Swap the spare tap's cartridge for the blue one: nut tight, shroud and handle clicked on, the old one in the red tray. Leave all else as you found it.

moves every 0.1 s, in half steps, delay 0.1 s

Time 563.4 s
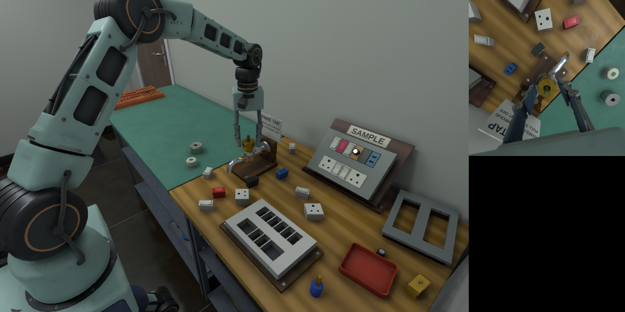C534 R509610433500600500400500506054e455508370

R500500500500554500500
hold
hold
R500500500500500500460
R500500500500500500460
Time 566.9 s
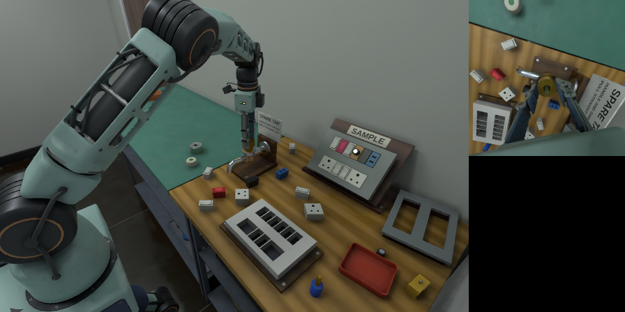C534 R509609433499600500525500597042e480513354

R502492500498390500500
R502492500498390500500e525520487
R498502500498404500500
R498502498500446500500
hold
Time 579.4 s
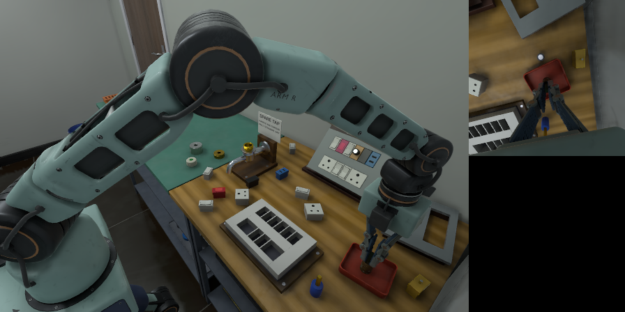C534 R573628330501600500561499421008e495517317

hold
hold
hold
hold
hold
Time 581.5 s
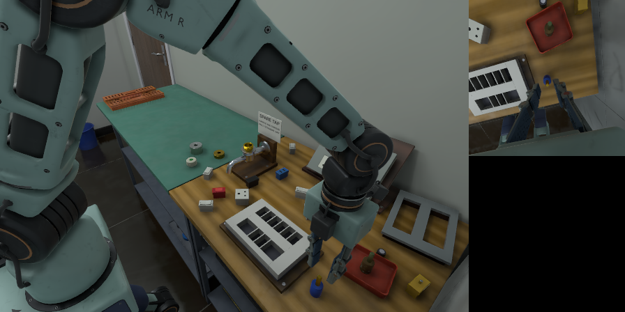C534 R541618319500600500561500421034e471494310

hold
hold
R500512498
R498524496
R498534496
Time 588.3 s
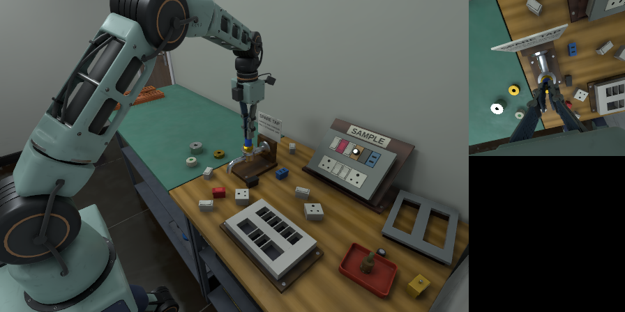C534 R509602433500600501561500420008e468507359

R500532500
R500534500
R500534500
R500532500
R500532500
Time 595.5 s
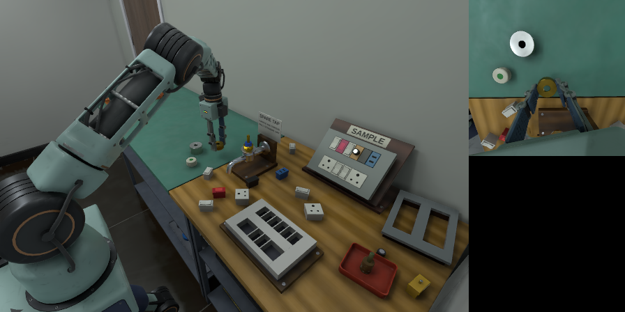C534 R479624458500600500557500582042e470525376

R508422492500462500500e507480480
R513426489498462500500
R519428483498462500500
R525434477498464502500
R536440470500462500500
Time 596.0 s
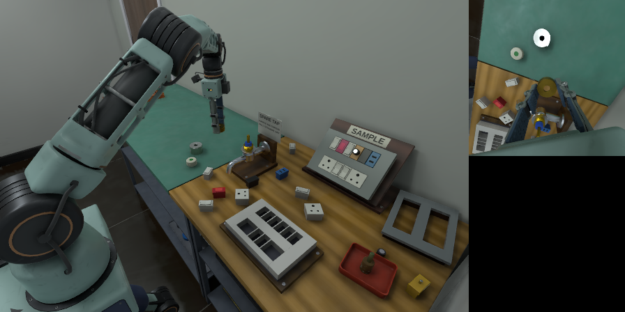C534 R482603456500600500524500597042e471519370

R544456463500462500500
R551470455498462500500
R557486453498462500500
R559498451498462500500
R559504449498462500500
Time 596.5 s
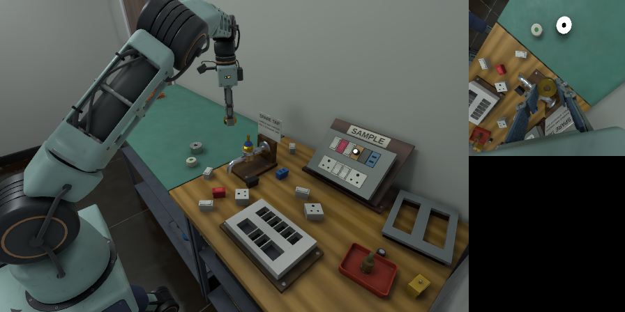C534 R495593445500600500488500599042e476514360

R555512451500464500500
R544524463500464502500
R534536472498462500500
R519536487498462500500e525520487
R504526498500464500500
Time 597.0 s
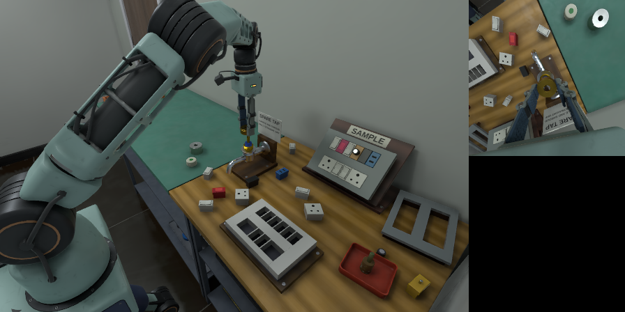C534 R509598433500600500453500588042e483515350

R500514500500472500500
R498506500500482500500
R500500500500492500500
hold
hold
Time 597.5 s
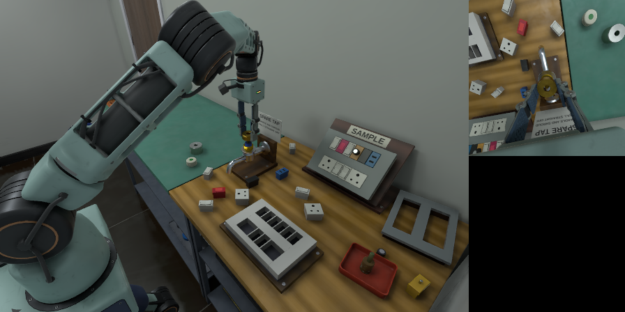C534 R509602433500600500435500576042e486518350

hold
R498500498
R498502498
R498506500
R500508500
R500510500
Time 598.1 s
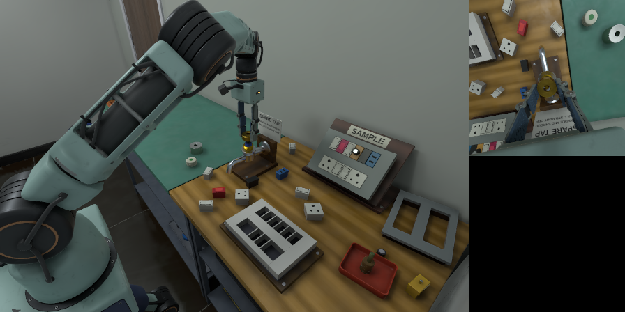C534 R509602433500600500435500576042e486518350

R500508500
R500508500
R500510500
R500510500
R500510500
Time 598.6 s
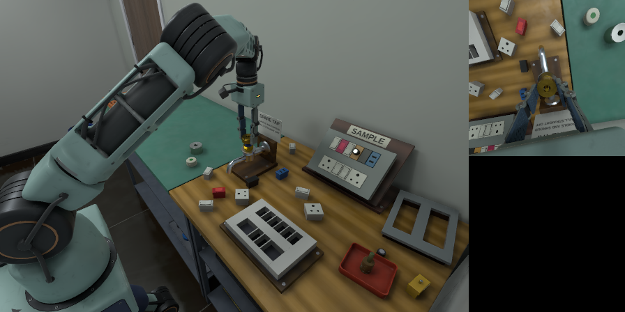C534 R509605433500600500435500576042e487518350

R500510500
R500510500
R500508500
R500508500
R500510500
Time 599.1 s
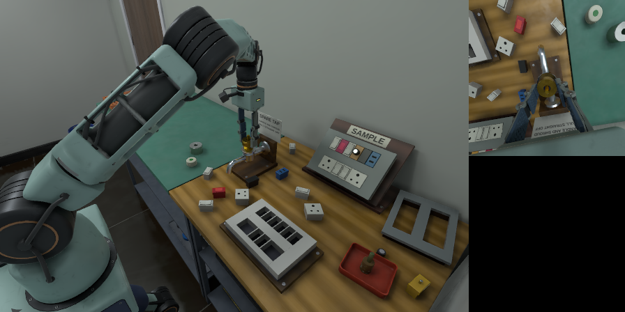C534 R509608433500600500435500576042e487519350

R500510498
R500512500
R500500500
hold
hold
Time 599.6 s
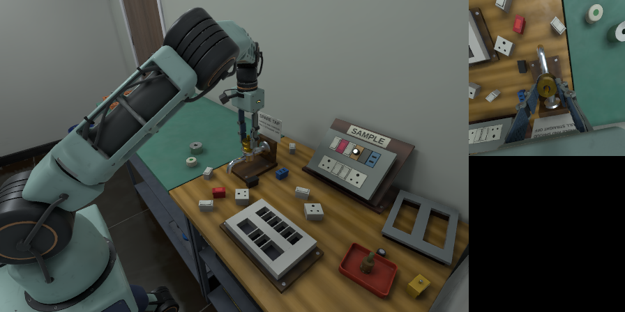C534 R509609433500600500435500576042e488520350

hold
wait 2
R500500500498546498500
R500502500500592498500
R502502500500606498500
R502502500500610498500
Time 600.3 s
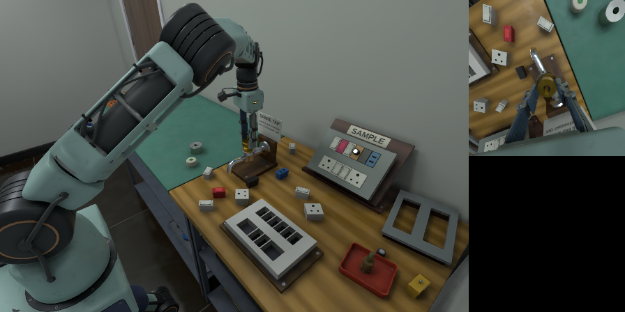C534 R509609433500600500464500593042e486518351

R502504500500610498500
R502504500500608498500
R502504500500608498500
R502504500500608498500e484488507
R502504500500610496500
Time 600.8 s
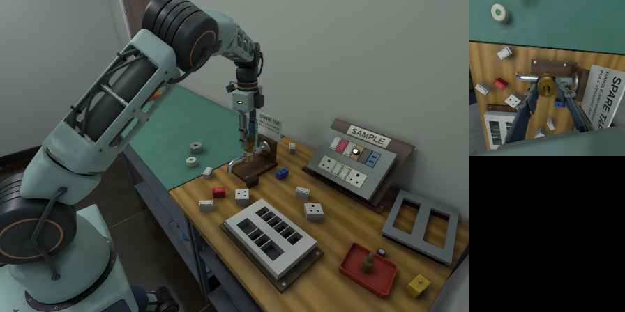C534 R509609433499600500562501579042e479513355

R502504500502608496500
R502504500502608496500
R502504500502610496500
R502504500500608496500
R502504500500608496500
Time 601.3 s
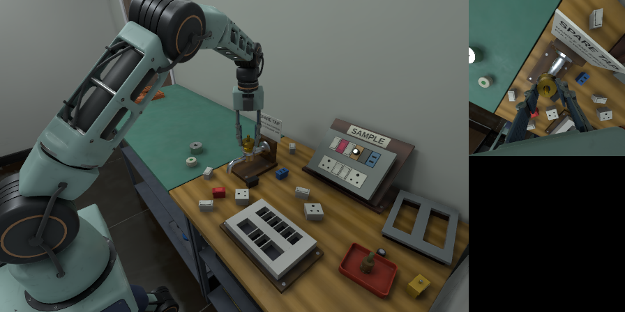C534 R509609433499600500599501485042e474510358

R502504500500610496500
R502502500500610496500
R502502500500610496500
R502502500498608496500
R502502500498608496500
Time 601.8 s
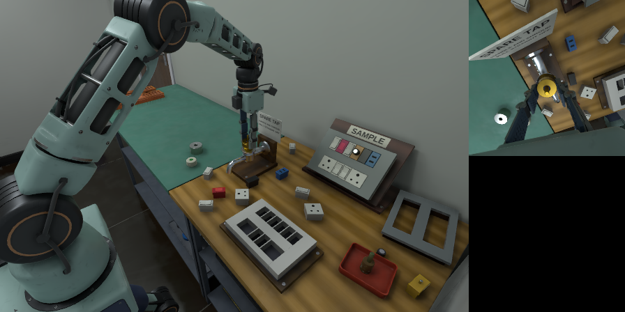C534 R509609433499600500538501407042e467508362

R502502500498610496500
R502502500498610498500e481500513
R502502500500608498500
R502502500500608498500
R500502500500610498500
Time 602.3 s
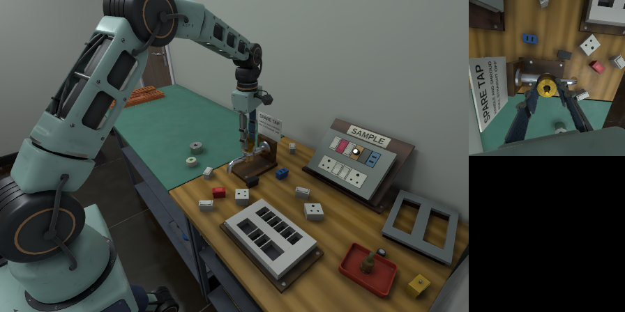C534 R509609433500600500440500420042e462507366

R500502500500610498500
R500502500500610498500
R500502500500608498500
R500502500500602498500
R500502500500564498500
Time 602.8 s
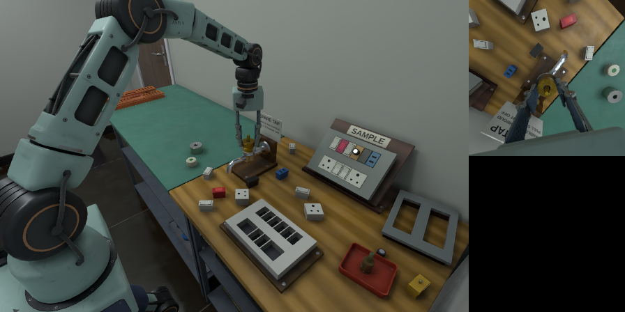C534 R509610433500600500401500512042e455508370

hold
hold
hold
R500502500500500500511
hold
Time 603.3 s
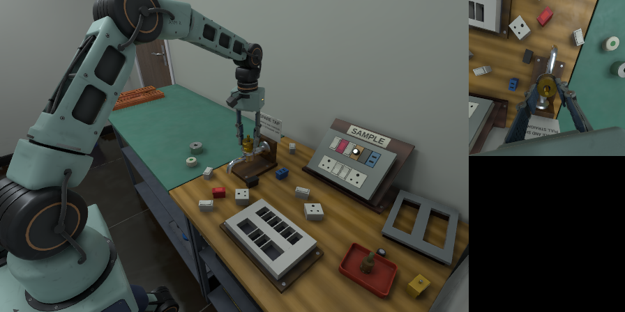C534 R509610433500600500408500539042e454508372

hold
hold
R500498500500476498500
R502498500500430498500
R502498500500400500500
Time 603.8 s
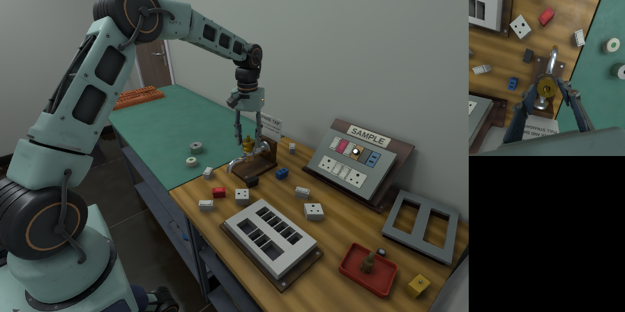C534 R509610433500600500405500533054e454508371

R500498500500394500500
R500498502500392500500
R500498500500390500500
R502500500498392500500e527502482
R500500500498392500500
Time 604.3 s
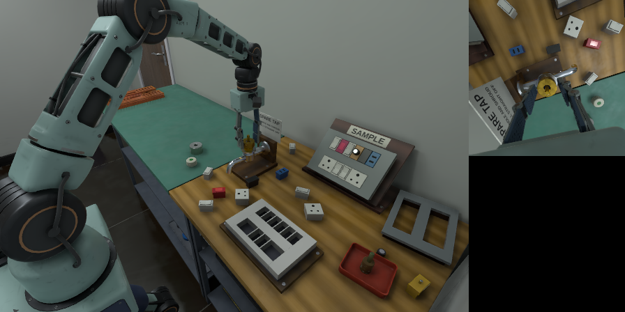C534 R509609433500600500422500437054e459507367

R500500500500392500500
R500500500500392502500
R502500500498390500500
R502500500498390500500
R498500500500390500500
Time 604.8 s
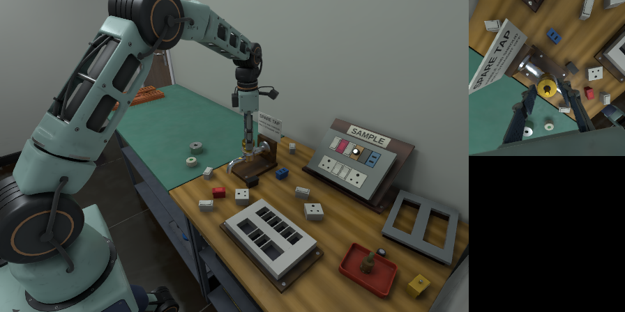C534 R509609433500600500514500401054e466508363

R500500500500392502500
R500502500498392500500
R500502500498390500500
R500500500498392500500e527510484
R500500500500392500500
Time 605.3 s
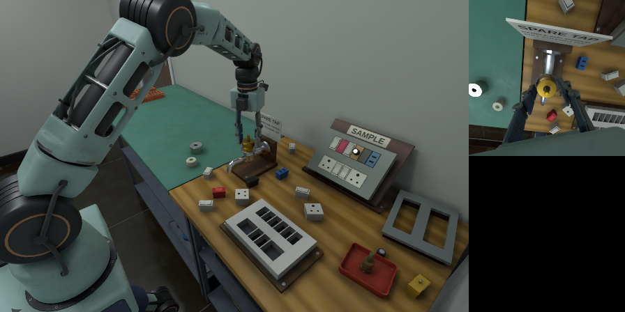C534 R509609433500600500592500462054e471509359

R500502498498392502500
R500500500498392500500
R500500502500392500500
R500500500498392500500
R500500500498390500500
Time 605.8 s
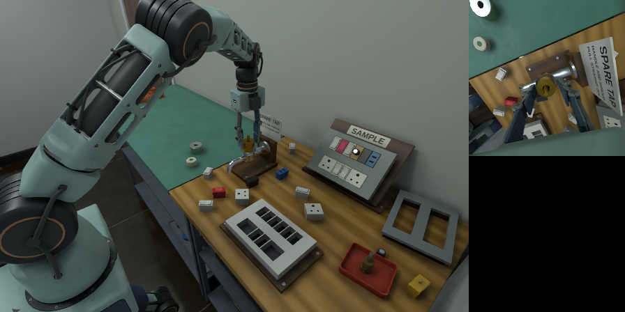C534 R509609433500600500580500560054e478512355

R500500500498392502500
R500502498498392502500e529522486
R500502500500392500500
R500502500500392500500
R500500500498390500500
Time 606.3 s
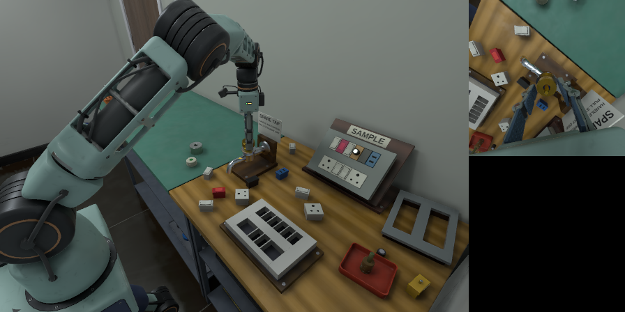C534 R509609433500600500489500599054e484517352

R500500500498416500500
R500500500500460500500
hold
hold
R500500500500502502460
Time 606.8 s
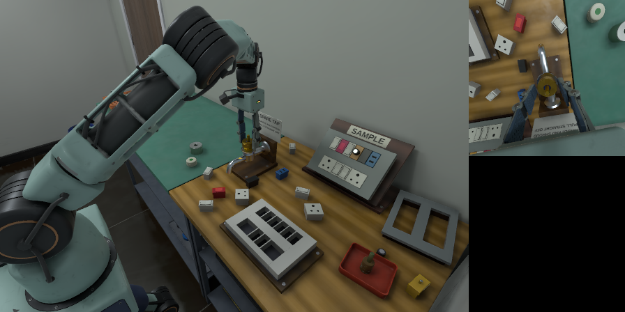C534 R509609433500600500434500575054e487519350

R500500500500502500460
R500500500500500500460
R500500500500500500460
R502500498500500500490
R502500498500500500490
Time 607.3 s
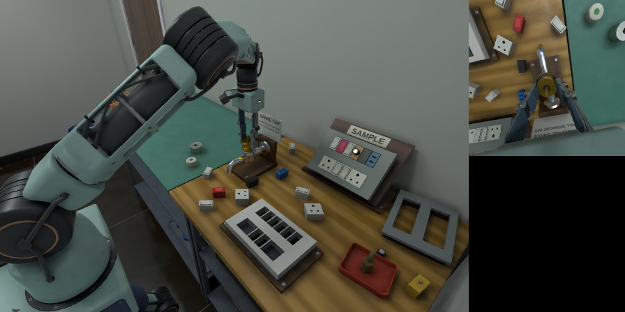C534 R509609433500600500435500576043e487519350

R502500498500526500490
R500500498500570500500
R500500498500598500500
R500500498502608500500e484486507
R500500500502610498500
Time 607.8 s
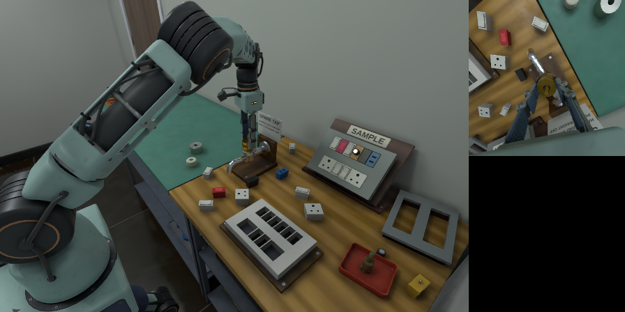C534 R509609433500600500473500596043e485517352

R500500500502610498500
R500500500502610498500
R500498500502610498500
R500498502502608498500
R500498502502608498500
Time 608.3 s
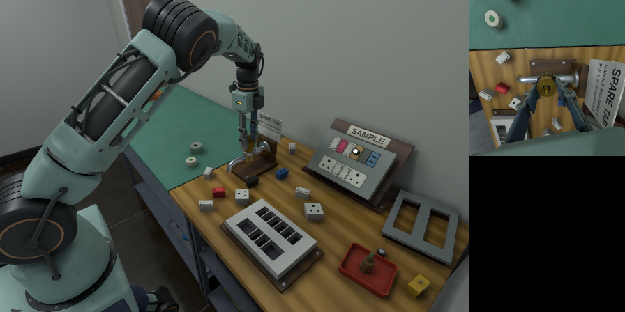C534 R509609433499600499570501571042e479513355

R500498502502608496500
R502498502502608496500
R502498502502608496500e479486509
R502498502500610496500
R502498502500610496500
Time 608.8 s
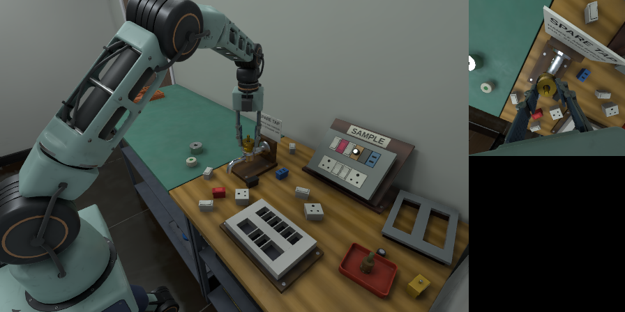C534 R509610433498600500597502476042e473510358

R502498502500608496500
R504498502500608496500
R504498502500608496500
R504498502498608498500
R504498502498610498500
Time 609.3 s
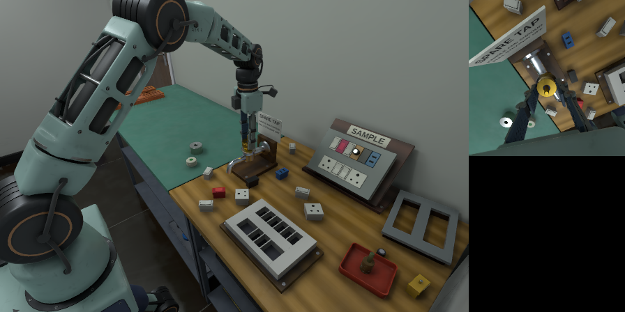C534 R509610433499600501528501404042e467508362

R504498500498610498500
R504498500498610498500
R504498500498608498500
R504498500498608498500
R502498500498610500500e483502513
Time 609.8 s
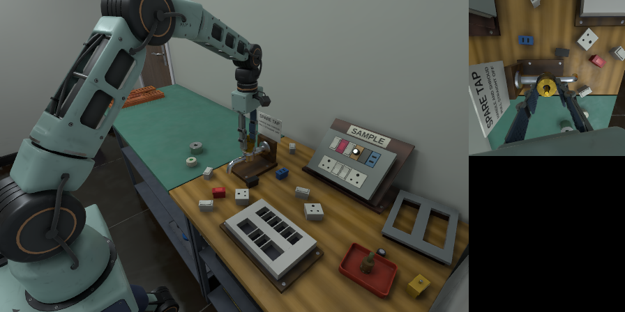C534 R509610433500600501431500427042e460507367

R502498498500610500500
R502498498500610500500
R502498498500610500500
R500496498500584500500
R500496498500538500500
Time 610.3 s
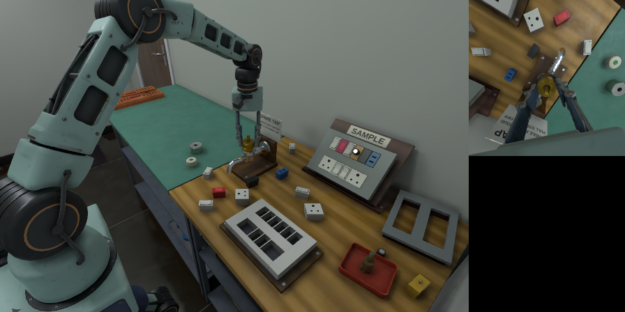C534 R509610433500600500403500523042e455508371

hold
hold
R500496498500500500511
hold
hold
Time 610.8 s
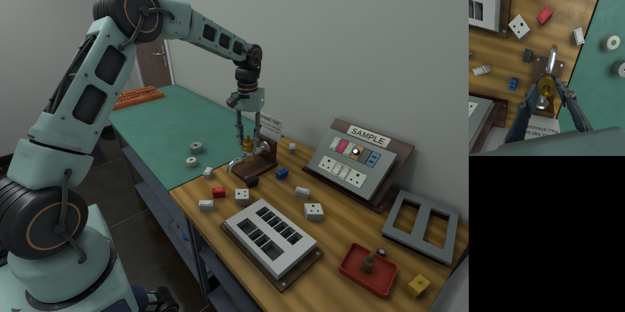C534 R509610433500600500408500539043e454508372

hold
R498502502500492500500
R498502500500454500500
R500502500500412500500
R502500500498394500500
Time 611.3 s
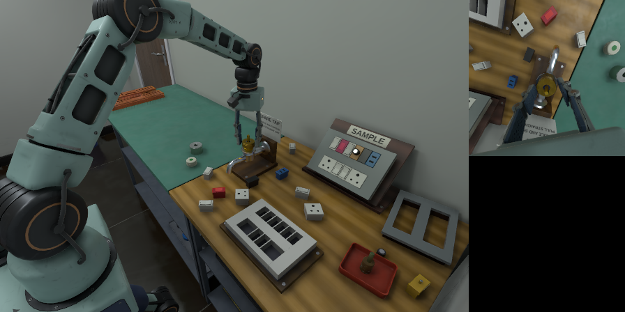C534 R509610433500600500403500525054e455508371

R500500500498392500500
R500500500500390500500
R500500500500392500500
R500500500500392500500
R500500500498390502500e527504482
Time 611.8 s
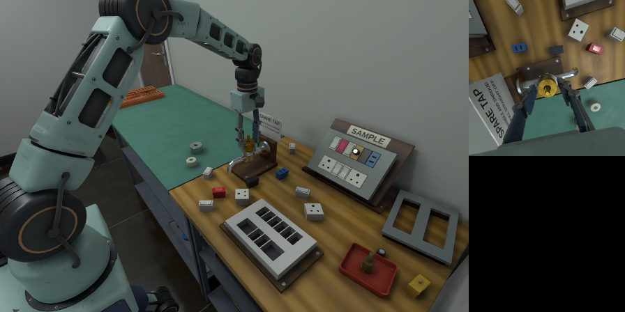C534 R509610433501600500428500431054e460507367

R500500500498390500500
R502500500500390500500
R500500500500392500500
R500500498498394500500
R500500500498392500500
